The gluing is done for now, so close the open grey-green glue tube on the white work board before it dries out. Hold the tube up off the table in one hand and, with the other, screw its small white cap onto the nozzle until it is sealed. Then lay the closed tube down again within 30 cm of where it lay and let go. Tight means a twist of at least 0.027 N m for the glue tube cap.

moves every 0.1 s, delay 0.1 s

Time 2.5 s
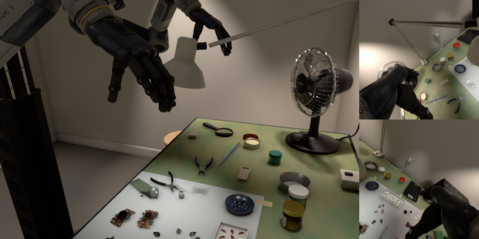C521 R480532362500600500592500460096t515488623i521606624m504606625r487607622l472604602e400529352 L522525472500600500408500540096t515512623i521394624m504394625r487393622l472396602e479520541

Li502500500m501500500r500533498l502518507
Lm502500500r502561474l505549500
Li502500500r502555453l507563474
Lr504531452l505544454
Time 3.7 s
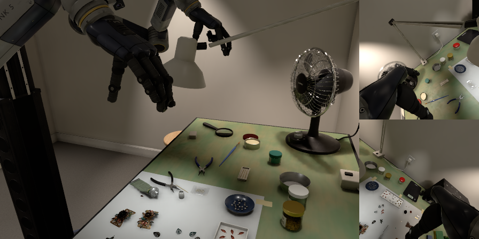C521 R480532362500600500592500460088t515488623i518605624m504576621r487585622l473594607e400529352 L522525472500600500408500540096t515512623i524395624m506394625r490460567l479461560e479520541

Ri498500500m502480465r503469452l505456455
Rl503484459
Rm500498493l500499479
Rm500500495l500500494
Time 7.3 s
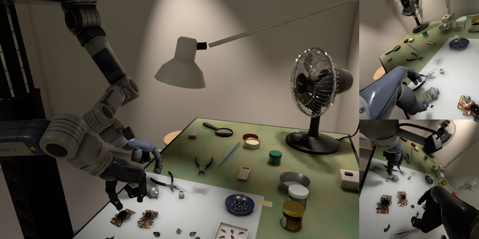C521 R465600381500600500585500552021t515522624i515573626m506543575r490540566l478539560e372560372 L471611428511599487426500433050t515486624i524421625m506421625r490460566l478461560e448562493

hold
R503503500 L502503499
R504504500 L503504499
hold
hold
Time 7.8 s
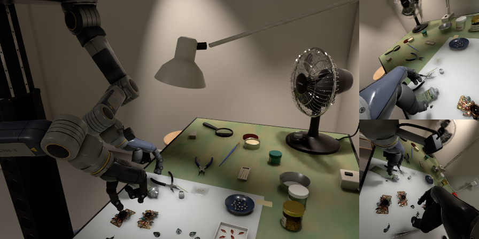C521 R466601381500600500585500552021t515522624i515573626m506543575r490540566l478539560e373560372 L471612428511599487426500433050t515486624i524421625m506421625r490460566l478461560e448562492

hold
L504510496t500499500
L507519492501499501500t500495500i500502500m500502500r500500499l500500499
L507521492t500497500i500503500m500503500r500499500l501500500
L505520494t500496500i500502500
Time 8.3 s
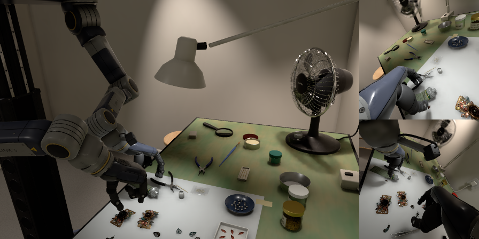C521 R466601381500600500585500552021t515522624i515573626m506543575r490540566l478539560e372560372 L473617426511599488427500432047t515484624i524422625m506422625r490460566l478461559e448561489

L503519497t500501500m501500500r500500501
L502517499t500501500m501500500
L501511500t500501500
Lm500501500
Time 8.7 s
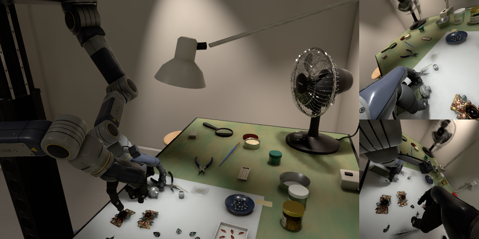C521 R466601381500600500585500552021t515522624i515573626m506543575r490540566l478539560e372560372 L474624425511599488427500432045t515483624i524423625m507423625r490460566l479461560e447561488

L501502500
Lt500496500i500504500m500504500
Lt500495500i500505500m500505500
Lt500495500i500505500m500505500
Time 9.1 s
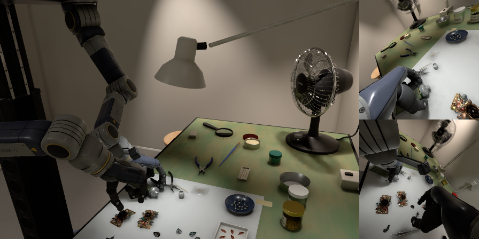C521 R466601381500600500585500552021t515522624i515573626m506543575r490540566l478539560e372560372 L473624425511599488426500432039t515480624i524426625m507426625r490460566l479461560e447561488

Lt500496500i500505500m500505500
Lt500496500i500505500m500505500
Lt500496500i500505500m500505500
Lt500495500i500505500m500505500
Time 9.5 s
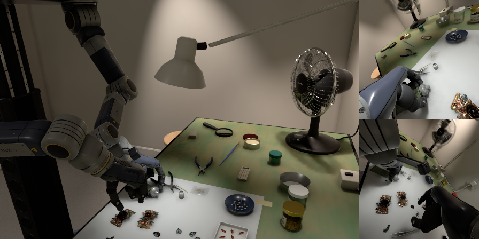C521 R466601381500600500585500552021t515522624i515573626m506543575r490540566l478539560e372560372 L473624425511599488426500432030t515477625i524432625m507432626r490460566l479461560e447561488

Lt500501500i500505500m499500500
Lt500495499i500501500m500502499r500500499
Lt500490498i500502499m500504498r500500497l500500498
Lt501489498l500500497
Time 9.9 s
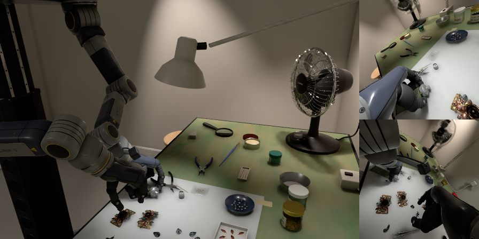C521 R466601381500600500585500552021t515522624i515573626m506543575r490540566l478539560e372560372 L473624425511599488426500432028t515476625i524433626m507433625r490460565l479461559e447561488

Li499504499m500505499r500500497
Lr500500497l501500497
Lr500500497
Lr500500497l500500498
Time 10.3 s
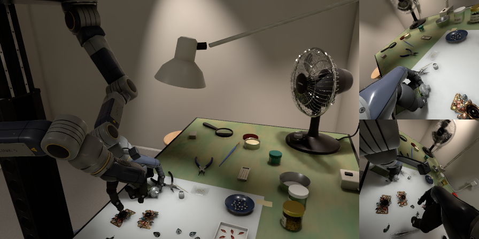C521 R466601381500600500585500552021t515522624i515573626m506543575r490540566l478539560e372560372 L473624425511599488426500432028t515476625i523434626m507433626r490460562l479461556e447561488

Ri500498499 L502501499r500500497l500500498
Rt500500501 L502492499
Ri500499500 L501482500499500500500r500499498l500499498
Rt500501500 L502472503497502500500e503504517
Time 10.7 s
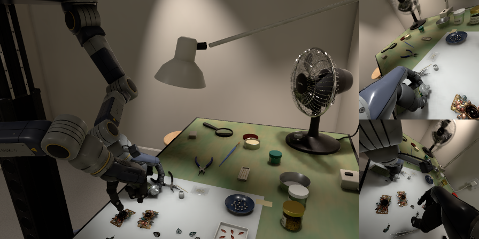C521 R466601380500600500585500552021t515522625i515571625m506543575r490540566l478539560e372560372 L473619425511599488426500432028t515476625i523434626m507433626r491460559l479460553e448561489

L503467507494504500500
L505475511491507500500r499499499l500499499
L506488515488510500500
L506495516486511501500
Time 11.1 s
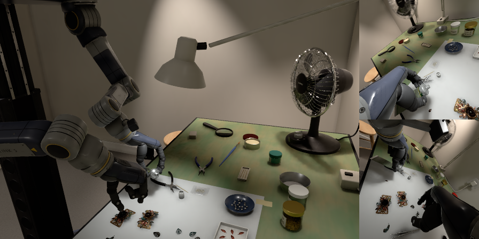C521 R466601381500600500585500552020t515523624i515572626m506543575r490540566l478539560e372560372 L475608429508596474420491441028t515476625i523434626m507433626r490459557l478459552e446566503

L505496515486511501500m499506498r500499499
L505497512487510500500
L505497508487510500500e418514513
L507495507487510500500e398507489
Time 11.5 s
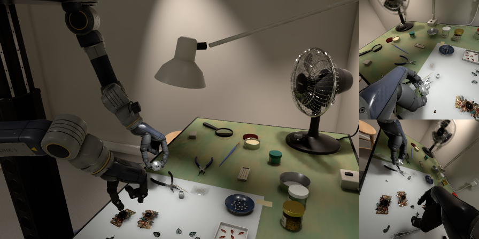C521 R466601381500600500585500552020t515523624i515572626m506543575r490540566l478539560e372560372 L476606435500588453412478458027t515476625i523434626m506433626r490458557l478459552e424572517

L508495512487510499500e397496472
L509496515487510499500e417489470
L507500517487510500500
L508499516486510500500
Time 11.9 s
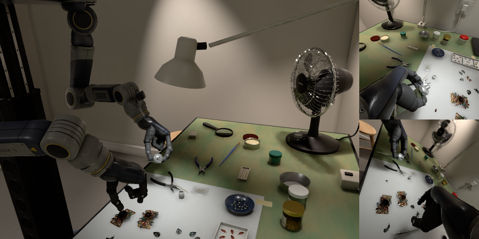C521 R465601380500600500585500552020t515523624i515572626m506543575r490540566l478539560e373560372 L478602440492577437407472478027t515476625i523434625m506433626r490458557l478459552e396571509

L507498515486510500500
L507497514486511500500
L507497514486511500500
L507497513486511500500
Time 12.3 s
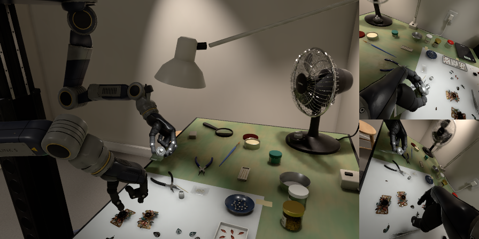C521 R466601381500600500585500552020t515523624i515572626m506543575r490540566l478539560e373560372 L481600447480562424405469499027t515476625i523434625m506433626r490458557l478459552e394570508

L507497513486512500500
R505503504 L508497513485512500500
R510505510 L508497513485511500500
R516506518 L507497513486511500500
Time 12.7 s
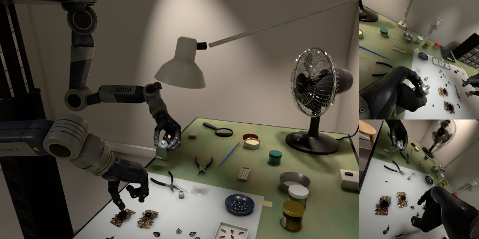C521 R467601383500600500585500552020t515523624i515572626m506543575r490540566l478539560e374560372 L483598453467544417407472522027t515476625i523434625m506433626r490458557l478459552e401572508

R521508524 L507497513486511501500t499491498i500504499m500505498r500499499
R525509529 L507497513486511501500
R527510532 L507498513486511500500
R528510534 L507498512486511500500
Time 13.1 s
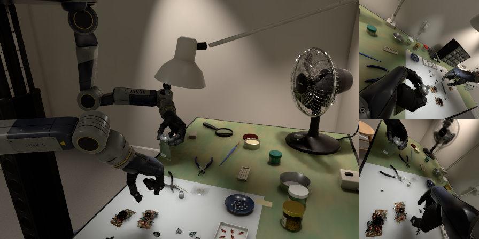C521 R478604395500600500585500552020t515523624i515572626m506543575r490540566l478539560e383560373 L485595458452526416413478543027t514476625i524434625m506433626r490457556l478459552e412573512

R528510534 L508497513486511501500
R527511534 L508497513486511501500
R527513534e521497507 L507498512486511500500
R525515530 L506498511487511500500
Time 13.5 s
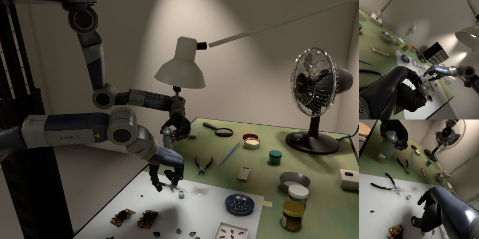C521 R490608411500600500585501552020t515523624i515572626m506543575r490540566l478539560e397557376 L487592464438508422421489561027t514476624i524434625m506433626r490457556l478459552e426572517

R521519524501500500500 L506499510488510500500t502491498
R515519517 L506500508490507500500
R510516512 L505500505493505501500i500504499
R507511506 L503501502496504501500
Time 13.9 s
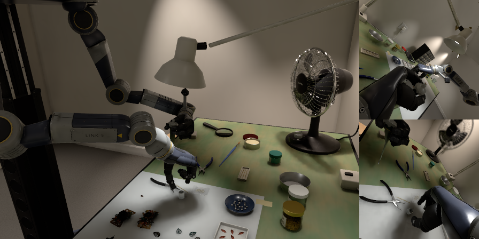C521 R496615419499600500586501552020t515523624i515572626m506543575r490540566l478539560e405556380 L488590468430496429429499571015t516468623i523437625m506438624r490457556l478459552e438569519

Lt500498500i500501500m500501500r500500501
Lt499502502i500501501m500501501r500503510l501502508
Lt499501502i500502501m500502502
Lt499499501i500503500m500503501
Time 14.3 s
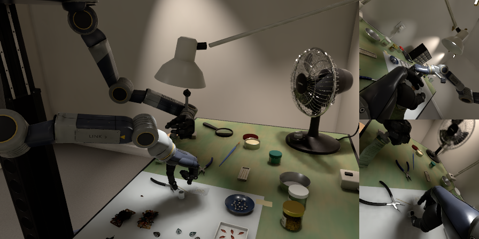C521 R497616420500600500586500552020t515523624i515572626m506543575r490540566l478539560e406556381 L488590469428495430430500572015t515468624i524439625m506439625r490460564l479461558e439568519

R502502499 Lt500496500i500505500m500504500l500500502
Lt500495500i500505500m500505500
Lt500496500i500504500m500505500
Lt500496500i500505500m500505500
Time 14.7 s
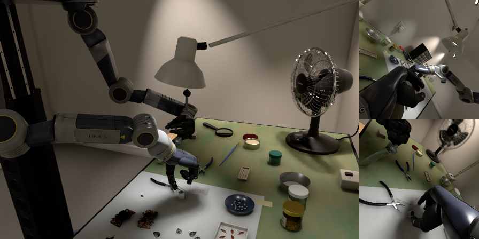C521 R497615420500600500586500552020t515523624i515572626m506543575r490540566l478539560e406556381 L488590469428495430430499572005t515464624i524444625m506444625r490460566l479461560e439568519

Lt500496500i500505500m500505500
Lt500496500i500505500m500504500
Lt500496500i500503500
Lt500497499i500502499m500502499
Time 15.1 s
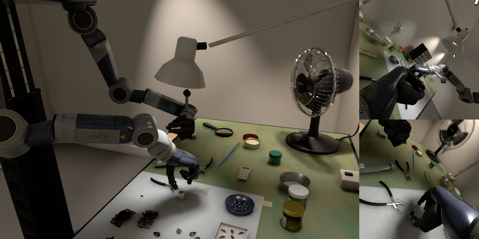C521 R497615420500600500586500552020t515523624i515572626m506543575r490540566l478539560e405556381 L488590469428495430430499572000t515460625i524449626m506449626r490460566l479461560e439568519

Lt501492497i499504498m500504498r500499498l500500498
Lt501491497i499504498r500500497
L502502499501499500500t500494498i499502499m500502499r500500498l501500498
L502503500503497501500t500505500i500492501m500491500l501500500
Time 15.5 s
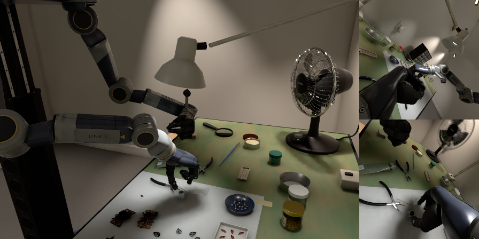C521 R497615420500600500586500552020t515523624i515572626m506543575r490540566l478539560e405556381 L489590469429495430430499571000t515458624i524450625m506450625r490460564l479461558e438568519

L501505500505494502500t500521501i501479502m501479501r500500502l500500501
L501506500508491503500t500527501i502473501m501474502l500500502
L501506501510489504500t500522500i500481499m500482500
L501506501511488505500i499489498m499489499l500500501
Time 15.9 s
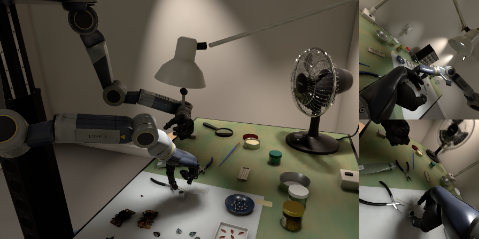C521 R497615420500600500586500552020t515523624i515572626m506543575r490540566l478539560e405556381 L489592469438501421422488561041t515481625i525425626m507425626r490460565l479461559e429571518

L501507500511488505500i499496499
L501507500511488505500
L501506500511487504500
L500506500512487504500
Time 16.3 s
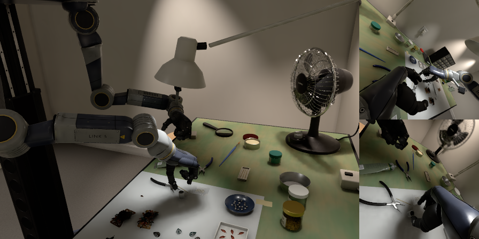C521 R497615420500600500586500552020t515523624i515572626m506543575r490540566l478539560e406556381 L489594469454512412413474542049t515485624i524421625m506421625r490460566l479461560e417573513

L500506500512487505500
L501506500511488505500
L501507499511488504500
L501507499512487504500
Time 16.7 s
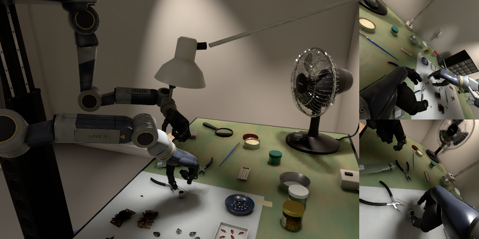C521 R497615420500600500586500552020t515523624i515572626m506543575r490540566l478539560e406556381 L490597469471526408409462518050t515485624i524421625m506421625r490460566l479461560e407572509

L500506499512487505500
L500505499511488505500
R501502496 L501506498511488505500
R498500490 L501506498512488505500
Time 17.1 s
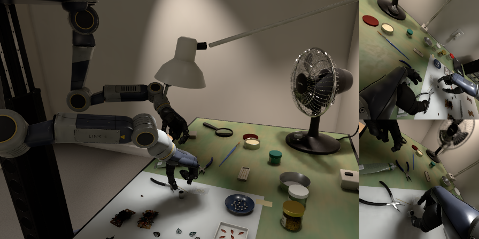C521 R497615419500600500586500552020t515523624i515572626m506543575r490540566l478539560e405556380 L490599469486541410411455493050t515485624i524421625m506421625r490460566l479461560e398571505

R495498483 L501506498512487504500
R492496476 L501506499511487504500
R492496476 L501506498511487505500
R494497481 L501506498512488505500
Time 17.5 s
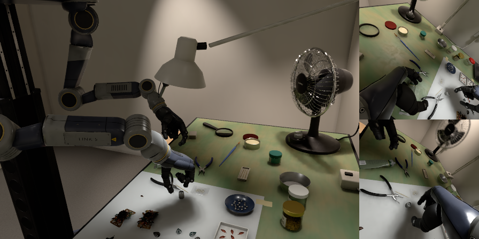C521 R493613411500600500586500552020t515523624i515572626m506543575r490540566l478539560e400557377 L490602469501556417418453468050t515485624i524421625m506421625r490460566l479461560e393569504

R497499487 L502506498512488505500
R500501493 L502507498511487505500
L502506498511487505500e490496495
L502506497512487505500
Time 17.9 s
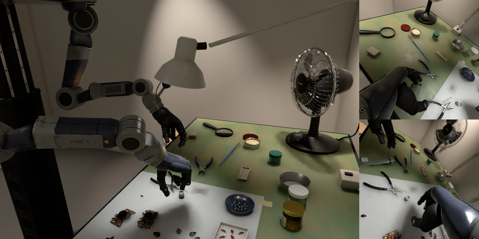C521 R491612407500600500586500552020t515523624i515572626m506543575r490540566l478539560e398557376 L491605469511570429430455445050t515485624i524421625m506421625r490460566l479461560e392569505

L502506497512487504500
L502506497511487504500
L503506497511487505500
L504506496511488505500
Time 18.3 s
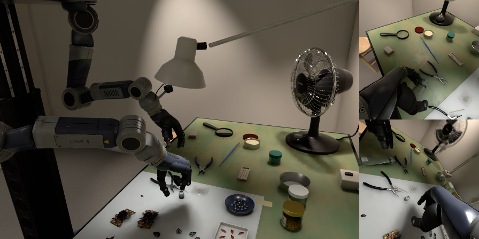C521 R491612407500600500586500552020t515523624i515572626m506543575r490540566l478539560e398557376 L491607469519582446446463424050t515485624i524421625m506421625r490460566l479461560e400571509

L503507495511488505500
L503507495511488505500
L503507496511487505500
L503507497512487505500
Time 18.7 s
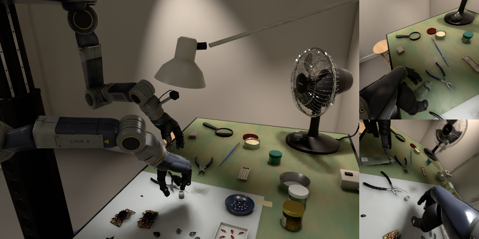C521 R491612407500600500586500552020t515523624i515572626m506543575r490540566l478539560e398557376 L492610469522591466464475410050t515485624i524421625m506421625r490460566l479461560e422572517

L503507497512488505500
L502507497511488505500
L502507497511488505500
L503507497510489505500
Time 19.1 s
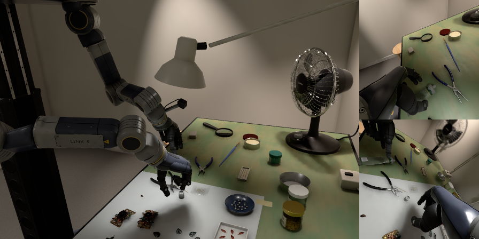C521 R491612407500600500586500552020t515523624i515572626m506543575r490540566l478539560e398557376 L492612469520597487483490402050t515485624i524421625m506421625r490460566l479461560e441568513

L503506498508491504500
L503505498506493503500
L502504498504495502500
hold
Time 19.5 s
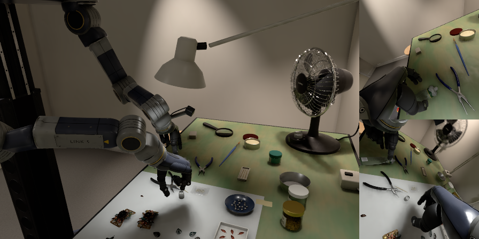C521 R491612407500600500586500552020t515523624i515572626m506543575r490540566l478539560e398557376 L493613469517599499495500400050t515485624i524421625m506421625r490460566l479461560e447565507

L502502499
hold
hold
L508509499t500498500
